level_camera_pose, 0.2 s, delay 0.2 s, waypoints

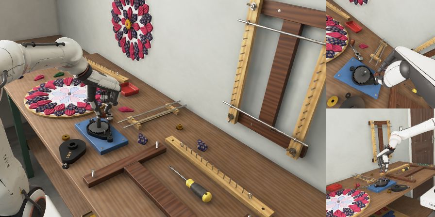R -201 586 970, -2 100 0, 77 1 63, 3, tips 21 48 176, 23 80 179, 9 64 89, -14 61 80, -31 59 72. Base. Camera 1524, 3 50 86, 100 -5 0
R450647492498600500577501563003t500500500i500500500m500500500r500500500l500500500 B500500500

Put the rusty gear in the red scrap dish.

R450647492499600500577501563000t501512496i502487495l501499500 B500583500
